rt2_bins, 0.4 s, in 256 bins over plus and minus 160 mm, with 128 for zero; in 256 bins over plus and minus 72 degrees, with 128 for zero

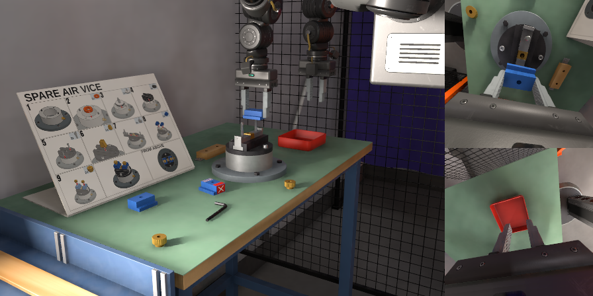R 438 -342 161, 0 0 -100, -99 12 0, 32. L 498 -40 161, 0 0 -100, 100 -5 0, 55. Base. Camera -113 1111 427, 51 -81 -27, -85 -53 -2

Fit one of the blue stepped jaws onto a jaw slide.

0 128 128 128 128 128 128 181 128 128 121 128 128 128 160 128 128 128
